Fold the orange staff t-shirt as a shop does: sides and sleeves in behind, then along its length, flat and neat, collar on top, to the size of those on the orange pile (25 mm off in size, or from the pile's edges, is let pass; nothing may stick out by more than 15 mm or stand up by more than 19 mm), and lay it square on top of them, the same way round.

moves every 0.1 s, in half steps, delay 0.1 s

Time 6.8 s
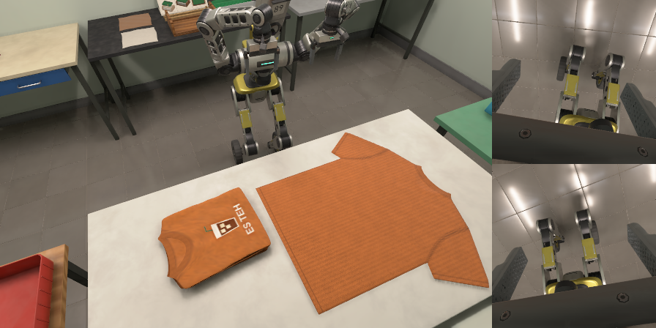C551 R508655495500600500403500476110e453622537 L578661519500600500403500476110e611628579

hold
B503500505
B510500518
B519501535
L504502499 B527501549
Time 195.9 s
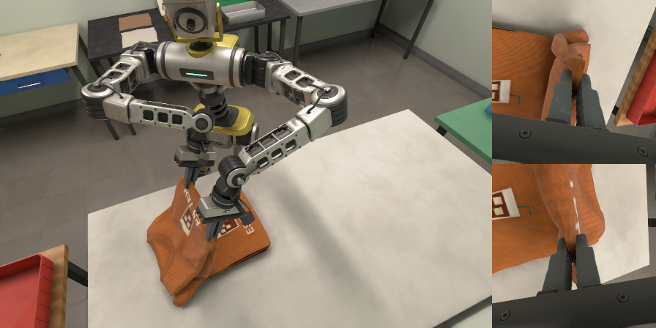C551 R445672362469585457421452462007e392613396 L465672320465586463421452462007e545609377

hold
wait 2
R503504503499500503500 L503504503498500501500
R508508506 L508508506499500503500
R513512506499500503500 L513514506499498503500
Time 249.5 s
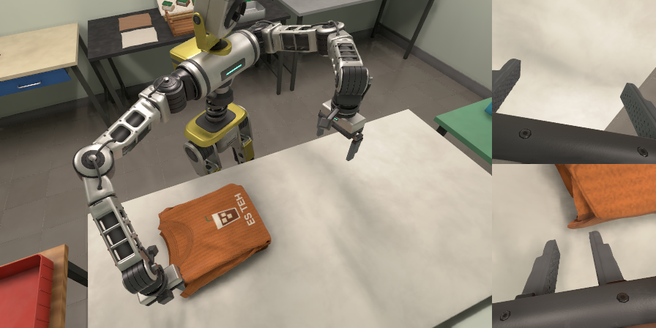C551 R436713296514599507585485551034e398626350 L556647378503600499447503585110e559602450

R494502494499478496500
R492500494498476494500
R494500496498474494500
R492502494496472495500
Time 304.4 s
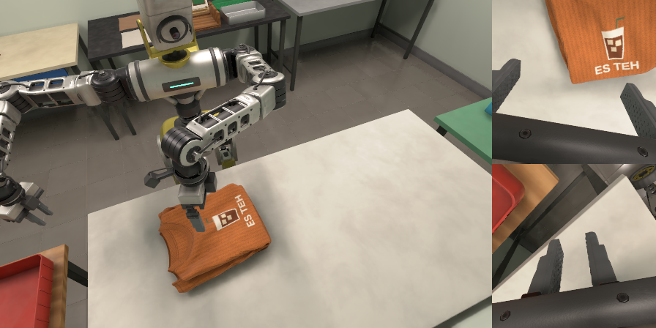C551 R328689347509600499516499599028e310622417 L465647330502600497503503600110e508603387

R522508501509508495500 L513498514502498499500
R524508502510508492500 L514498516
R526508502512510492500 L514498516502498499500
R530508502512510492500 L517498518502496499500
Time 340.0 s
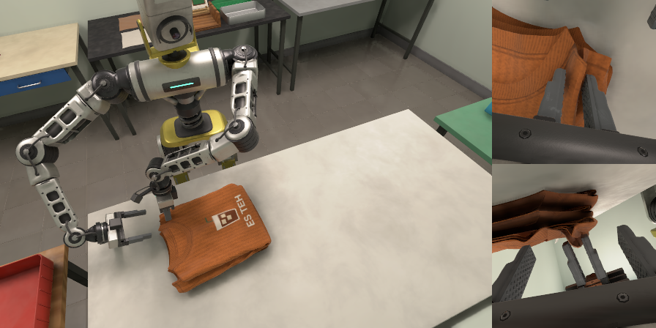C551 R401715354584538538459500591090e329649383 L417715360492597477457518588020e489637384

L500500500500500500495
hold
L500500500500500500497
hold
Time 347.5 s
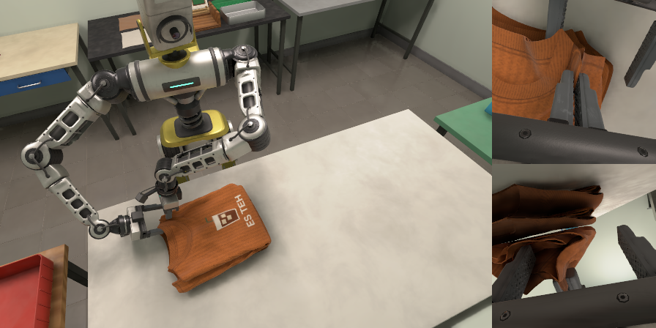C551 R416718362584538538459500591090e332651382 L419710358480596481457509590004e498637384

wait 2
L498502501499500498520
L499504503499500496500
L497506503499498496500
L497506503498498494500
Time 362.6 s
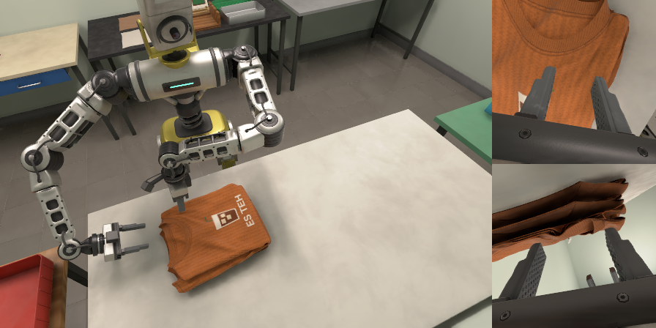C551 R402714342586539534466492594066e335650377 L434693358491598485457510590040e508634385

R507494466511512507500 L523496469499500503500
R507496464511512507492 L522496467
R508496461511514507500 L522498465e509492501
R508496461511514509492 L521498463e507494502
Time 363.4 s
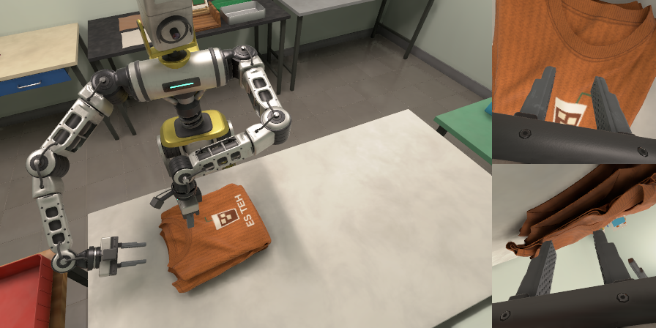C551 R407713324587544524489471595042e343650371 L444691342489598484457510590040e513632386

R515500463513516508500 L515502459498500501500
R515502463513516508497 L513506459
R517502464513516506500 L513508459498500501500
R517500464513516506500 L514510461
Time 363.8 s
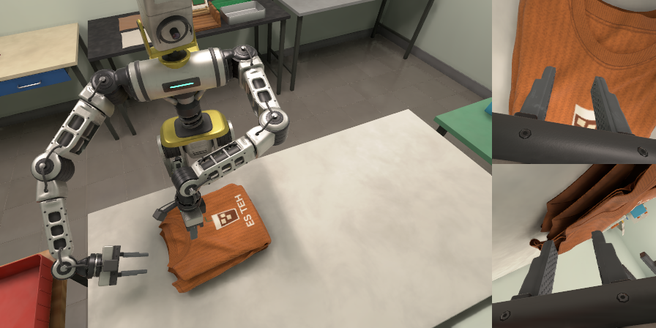C551 R410713316587547518502461592039e349651367 L447693333488598483457511590040e511633386

R516500467513514506500 L515510463497500503500
R515502469513514506500 L513512464
R516502471511514507500 L513512464
R516502473511512507500 L510512467
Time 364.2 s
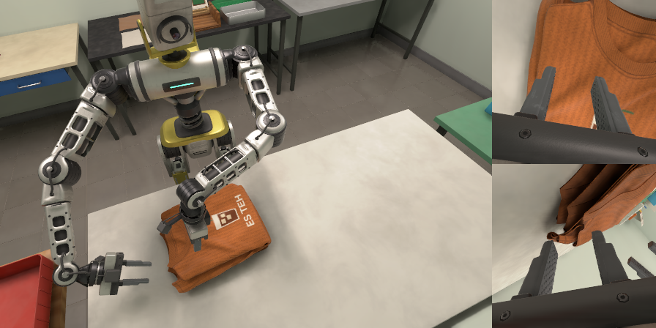C551 R413713309586550513514453587039e355651364 L450695325487597482457511590040e508635386

R515502476510512505500 L509512470498498501500
R516502478508512506500 L509514471
R512502479508510504500 L508512474498500501500
R512502481508508504500 L505510479
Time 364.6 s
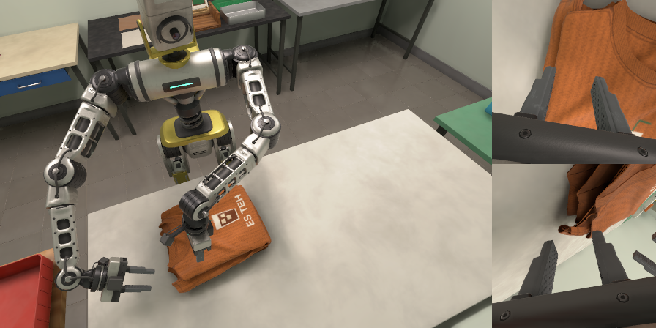C551 R417714305585552510523447582039e360652362 L452698318486597481456511589040e504637385

R509502484506508504500 L506508481
R506500492 L502506489
hold
hold
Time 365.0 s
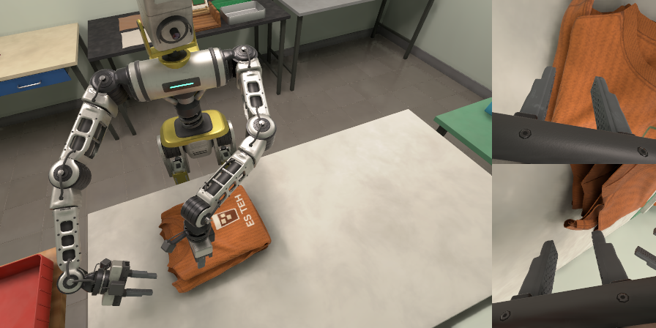C551 R418714302584553508527446580039e363652362 L453699316486597481457512589040e502637385

hold
hold
R502502499504502499497 L499502498500500500497
R502502499506504500500 L496506495
R504502501509504501500 L492510494501500502500
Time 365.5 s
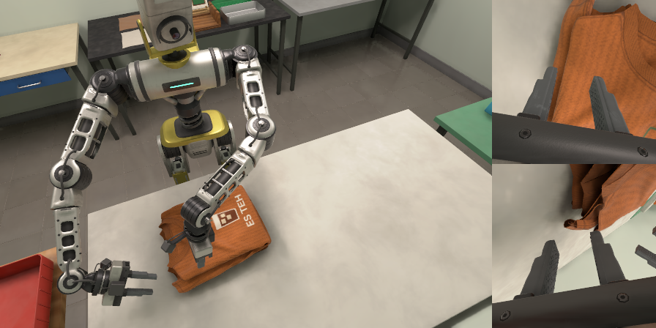C551 R418714302585553508528444578036e364652361 L453700315486597481456512589037e501638385

R502502499509506501500 L490512495
R502502499511506501500 L492514494501500502500
R502502499511508502500 L492516494
R504502501511508502500 L492518494501500502500
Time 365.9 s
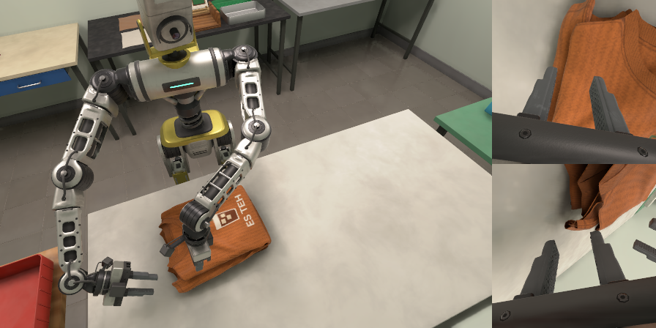C551 R419715302584553508532438572036e364652361 L451703314485597481456510589037e497639385

R504502501513508502500 L492520494
R504502499513508502500 L491520493499500504500
R506502498513508500500 L491522493
R506502500513508500500 L492522494501500502500
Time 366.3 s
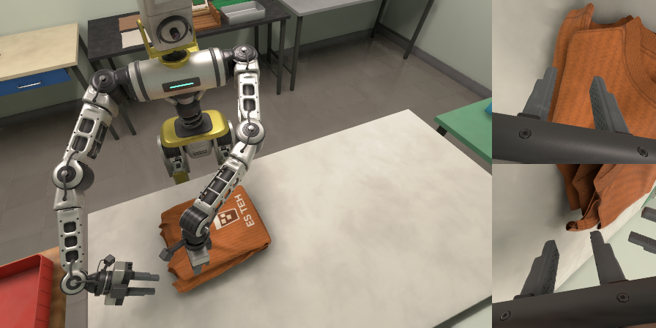C551 R420715302584553508537432564036e366652361 L449707313483597481456509589037e493642385

R504502501513508502500 L490522495501502502500
R502502499513508502500 L494522496
R504502499513508502500 L496522495
R504502501511508501500 L494520496
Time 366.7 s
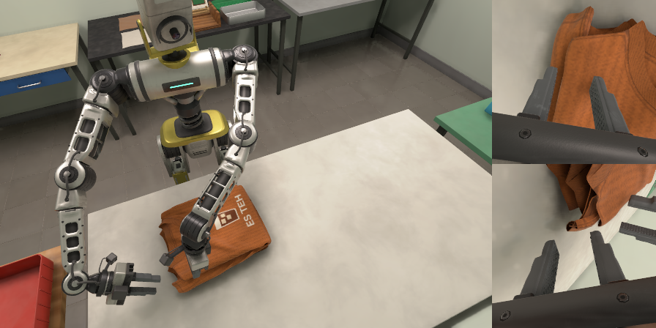C551 R421715302584553509541426554036e367653361 L447712312482597482457509590037e487644385

R503502501509506501500 L495518498
R502502499509504501500 L497516499
R502500499506504500500 L499514498
R502500499 L499508498
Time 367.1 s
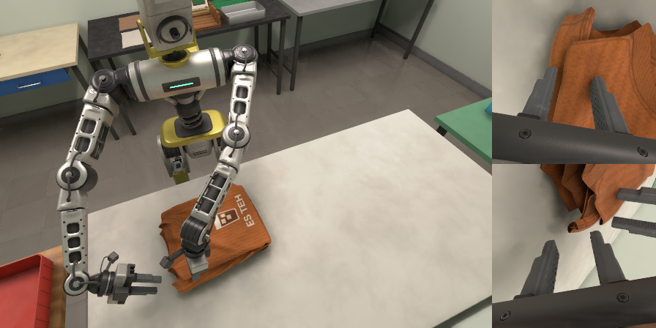C551 R421716302584553509543424548036e368653361 L447715311482597482457509590037e483645386

hold
hold
hold
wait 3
L499500498
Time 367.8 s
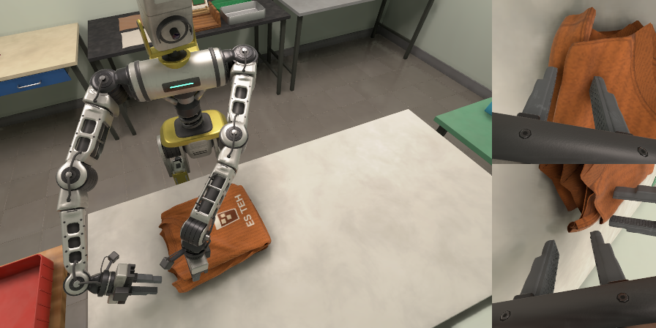C551 R421716302585553508543423547036e367653361 L447716311482597482457509590037e482645386

hold
hold
hold
L502500499500500500492
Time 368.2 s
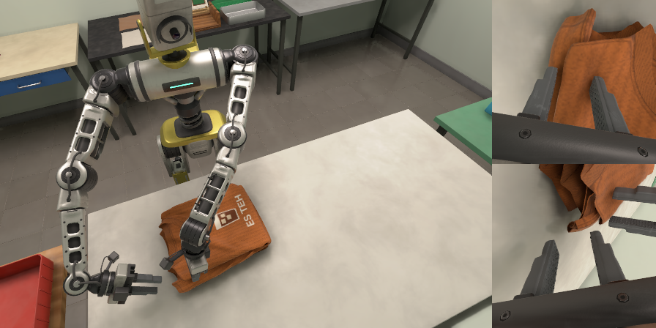C551 R421716302585553508543423547036e368653361 L446716311482597482457509590037e480645386

hold
L500500500500500500492
hold
L500500500500500500492
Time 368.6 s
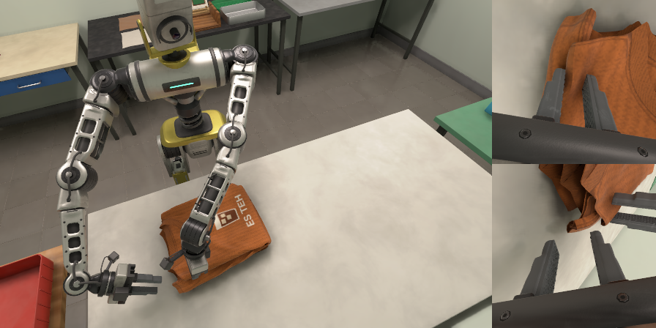C551 R421716302585553508543423547036e368653361 L446716311482597482457509590021e480645386

hold
L500500500500500500495
hold
L500502500500500500497
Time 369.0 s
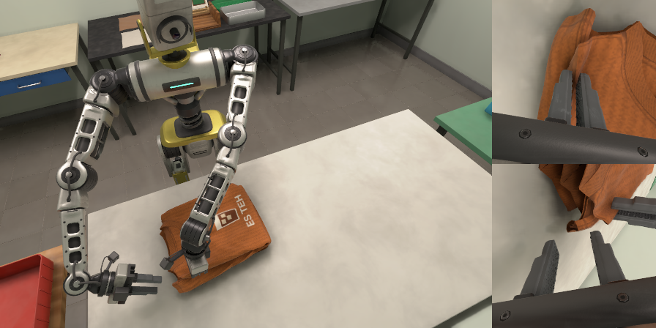C551 R421716302585553508543423547036e368653361 L446716311482597482457509590007e481645386

hold
L500500500
hold
L502500499500500500497
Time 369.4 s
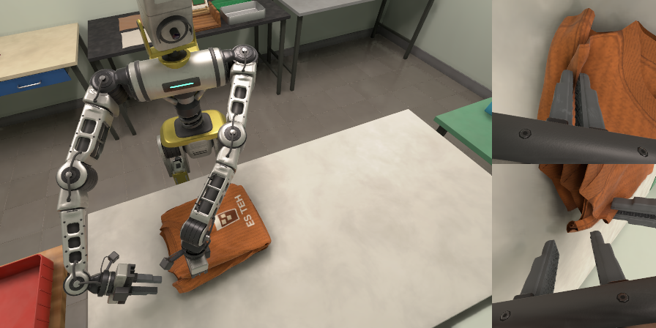C551 R421716302585553508543423547036e368653361 L447716311482597482457509590005e481645386

hold
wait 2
L499498503
L499494504
L500492506
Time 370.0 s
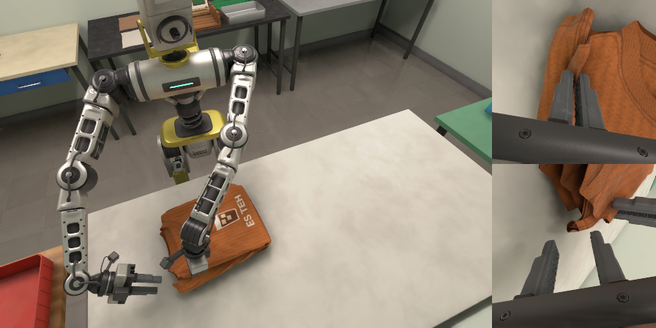C551 R421716302585553508543423547036e368653361 L447716311482597482457509590005e481645386

L498492507
L499490509
L499488509
L499486509e522488497
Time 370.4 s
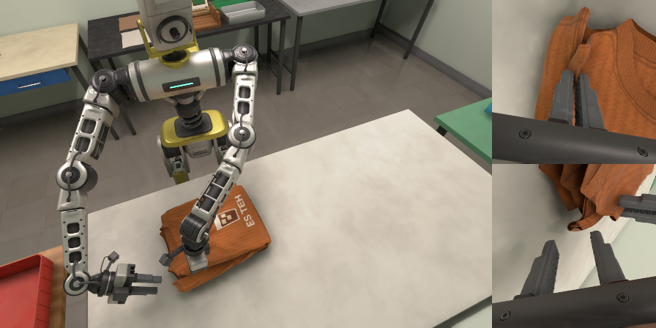C551 R421716302585553508543423547036e368653361 L446713313482597482457509590005e489645386

L499486509
L499486511
L499488511
L499486511
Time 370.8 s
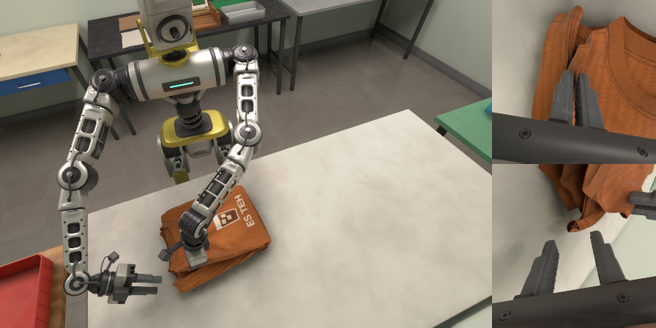C551 R421716302585553508543423547036e368653361 L446710315482597482457509590005e494643385

L499486509
L499486509
R500500500 L498486507
L498488507
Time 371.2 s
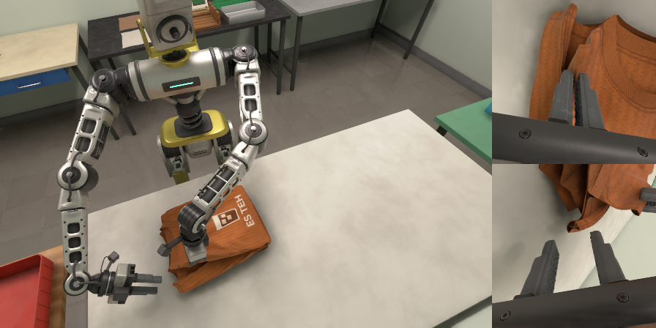C551 R421716302585553508543423547036e368653361 L446708317482597482457509590005e496642385

L500490506
L499490504
L499492504
L499496503
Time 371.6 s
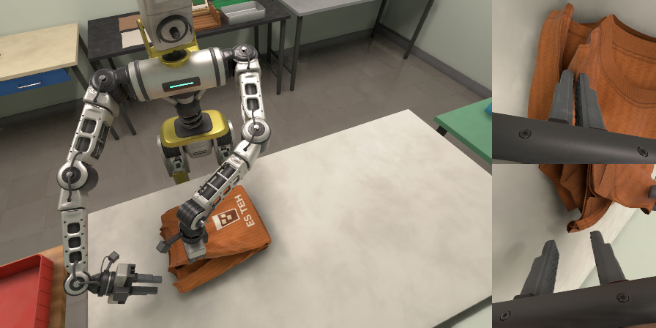C551 R421716302585553508543423547036e368653361 L446705318482597482457509590005e498641385

hold
hold
hold
R501498502496498499497
R503496501491496499500
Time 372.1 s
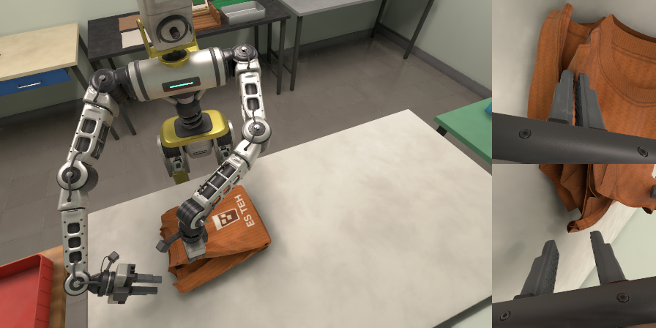C551 R421716302585553508543423548036e368653361 L446705318482597482457509590005e499641385

R503494501489494499500
R503492503489492498500
R503492503486490496500
R505494502484490497500
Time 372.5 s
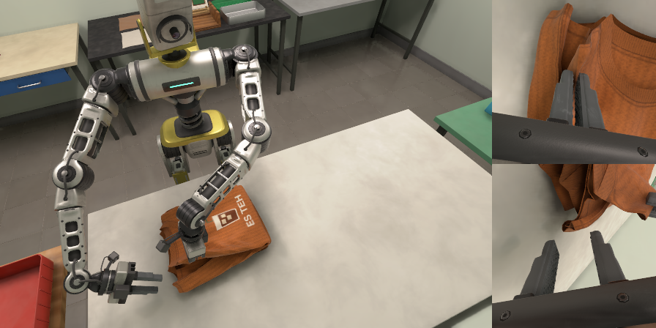C551 R422714303585552508539428558033e365652361 L446705318482597482457509590005e499641385

R506496504484490497500
R506494504484490497500
R508494504482488498500
R510494503480488496500
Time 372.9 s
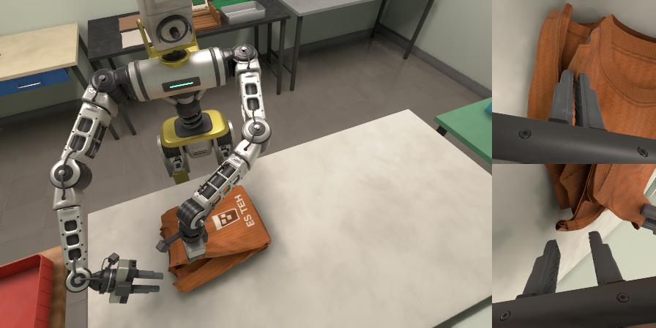C551 R423713303585552508532436569033e363651361 L446705318482597482457509590005e499641385

R510496505480488496500
R508498506480486496500
R511496507479486495500
R513496506479486495500
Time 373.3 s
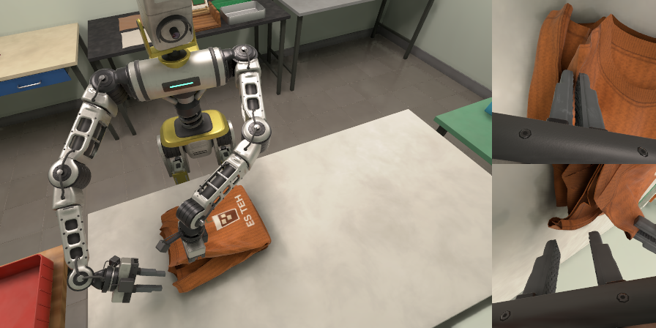C551 R426712305586550509522447582033e362652362 L446705318482597482457509590005e499641385

R512498504477486495500
R515498506477486495500e499496498
R515498506478486497500
R514498504478486497500
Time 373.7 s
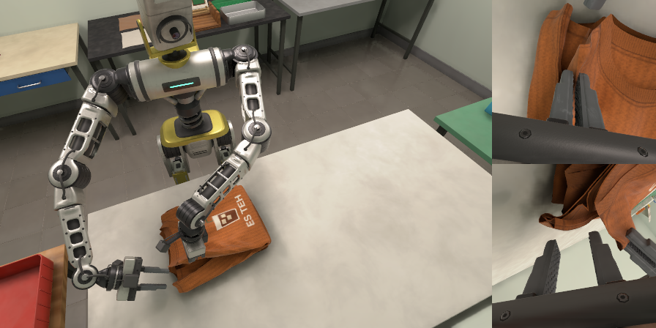C551 R428712306587549510513459590033e362652362 L446705318482597482457509590005e499641385

R515500506480488496500
R517502507482488496500
R516504505482490496500
R518506502484490497500
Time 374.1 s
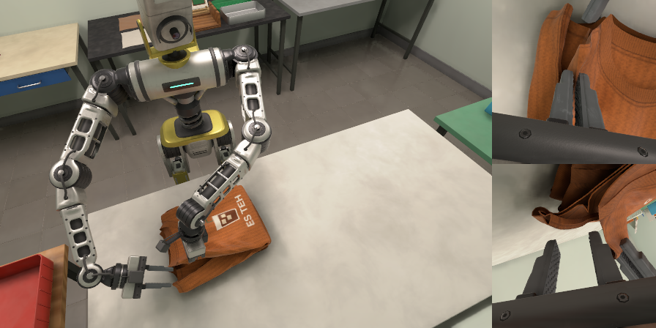C551 R432712307587548510502475597033e363653362 L446705318482597482457509590005e499641385

R518506502484490497500
R520506502484490497500
R520508502486492496500
R518510502487492498500
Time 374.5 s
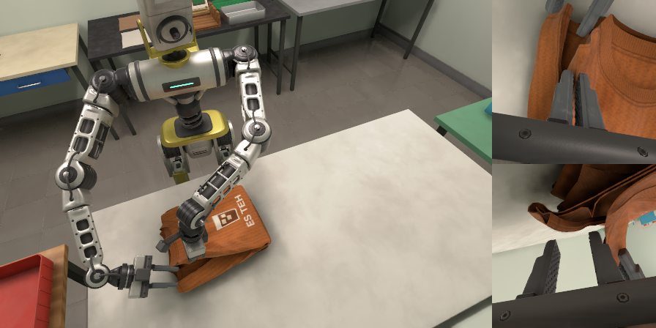C551 R436713307587547511495487599033e367654362 L446705318482597482457509590005e499641385

R518510504487492498500
R518508502489492498500
R516510503491494499500
R516512505493496498500
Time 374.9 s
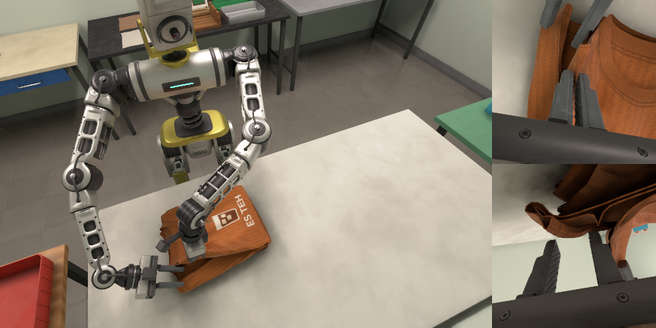C551 R440715308587547512489495599033e370656362 L446705318482597482457509590005e499641385

R516512503496498499500
R513510502496498499500
R507506502
R503504501
